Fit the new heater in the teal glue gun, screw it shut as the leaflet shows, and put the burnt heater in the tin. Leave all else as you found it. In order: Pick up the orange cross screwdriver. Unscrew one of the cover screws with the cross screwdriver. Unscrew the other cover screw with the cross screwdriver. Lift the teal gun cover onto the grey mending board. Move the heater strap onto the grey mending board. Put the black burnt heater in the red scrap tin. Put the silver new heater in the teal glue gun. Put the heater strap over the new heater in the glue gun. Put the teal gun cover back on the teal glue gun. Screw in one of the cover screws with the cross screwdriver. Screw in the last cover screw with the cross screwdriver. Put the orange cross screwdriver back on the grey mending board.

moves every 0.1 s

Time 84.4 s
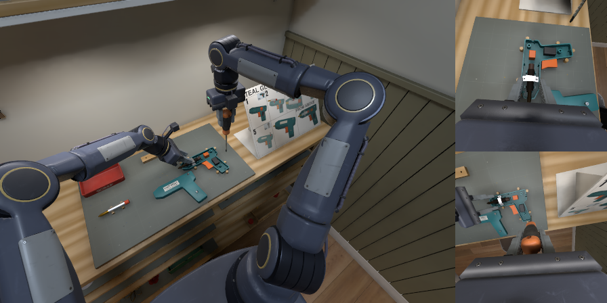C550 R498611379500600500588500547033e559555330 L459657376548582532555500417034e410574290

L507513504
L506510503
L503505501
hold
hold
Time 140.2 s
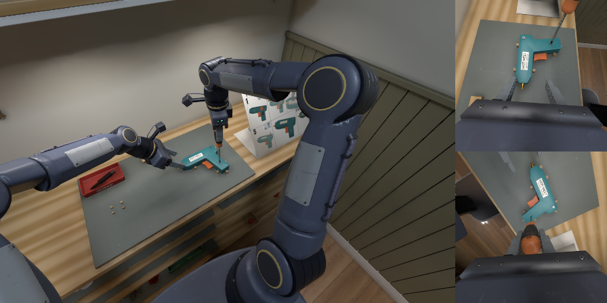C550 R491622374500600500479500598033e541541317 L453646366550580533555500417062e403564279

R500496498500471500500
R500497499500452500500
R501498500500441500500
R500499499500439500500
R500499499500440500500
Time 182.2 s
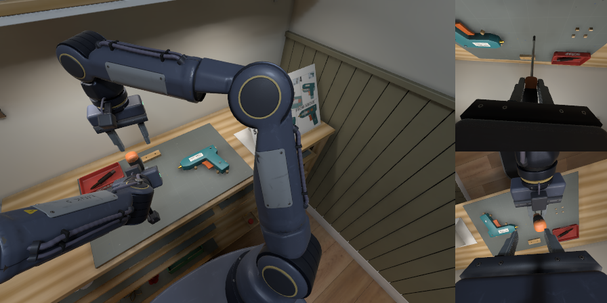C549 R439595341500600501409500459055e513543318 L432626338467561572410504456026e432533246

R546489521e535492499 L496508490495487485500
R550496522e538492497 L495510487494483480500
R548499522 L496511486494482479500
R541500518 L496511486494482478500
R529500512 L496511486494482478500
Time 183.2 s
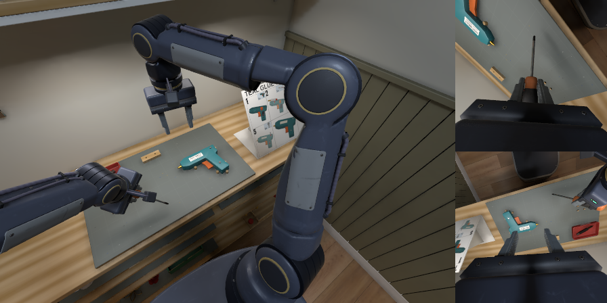C550 R465594353500600501409500459055e534539315 L427638325492592539475536410026e420535242

L498510487494481478500
L498509487493482478500
L498510487493482477500
L498510487494482478500
L498511488494481478500
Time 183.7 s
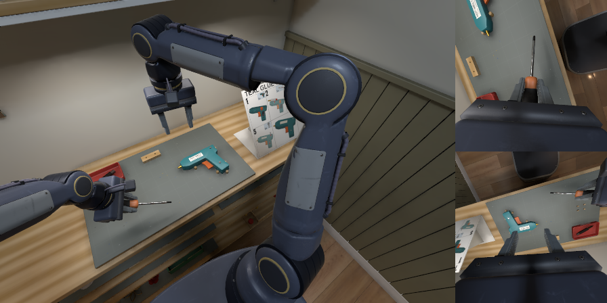C550 R465594353500600501409500459055e534539315 L426643318518594530519526405026e411538241

L498512488494482478500
L498514489493481478500
L498520489494482479500
L498529490495485481500
L499535493496490487500e468526513
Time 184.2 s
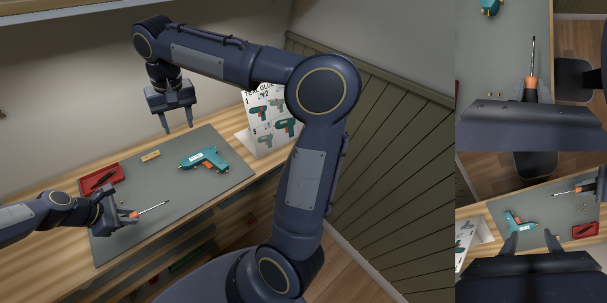C549 R465594353500600501409500459055e534539315 L425655313543585529553502415026e399545243

L500535496498495494500e474525516
L501527498
L501518499
L500509499
L500503499
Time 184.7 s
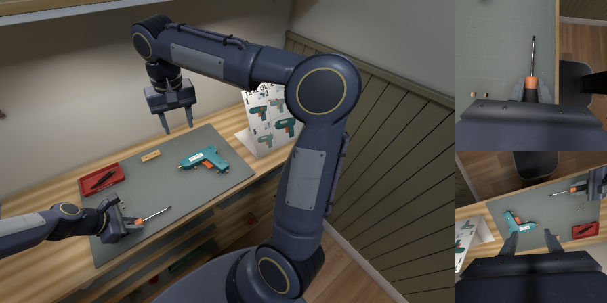C550 R465594353500600501409500459055e534539315 L425666313545584530555500417026e390554249

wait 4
R502500500 L501500500
hold
hold
hold
L501500500500500500519
hold
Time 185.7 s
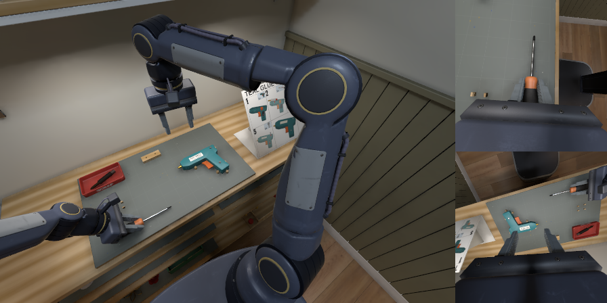C549 R465594353500600501409500459055e534539315 L425666313545585529555500416026e390554249

hold
hold
L501499500
hold
L499495498
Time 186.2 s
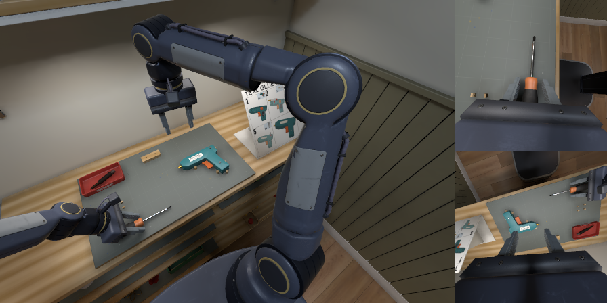C550 R465594353500600501409500459055e534539315 L425666313545584529555500416045e390554249

L495489495
L491476493500500500525
L488461491
L488451491
L489447492
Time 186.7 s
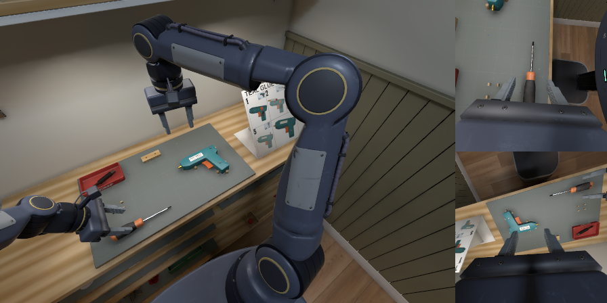C549 R465594353500600501409500459055e534539315 L420648309545585529555500417070e397545238

L492453494
L495467495
L497482497
L499492499
hold
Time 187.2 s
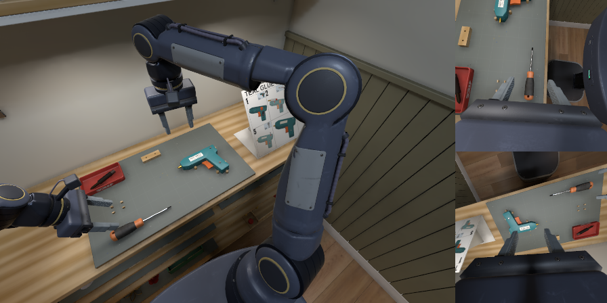C549 R465594353500600501409500459055e534539315 L417636308545585529555500417070e404540229

hold
hold
hold
hold
hold
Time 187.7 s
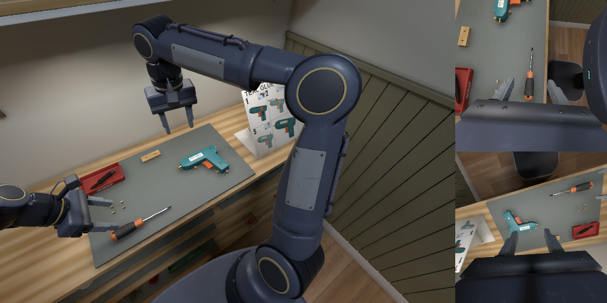C549 R465594353500600501409500459055e534539315 L417636308545584529555500416070e404540229

hold
hold
hold
hold
hold
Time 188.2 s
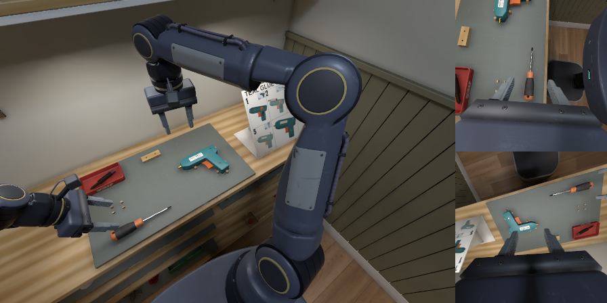C549 R465594353500600501409500459055e534539315 L417636308545584529555500416070e404540229

done
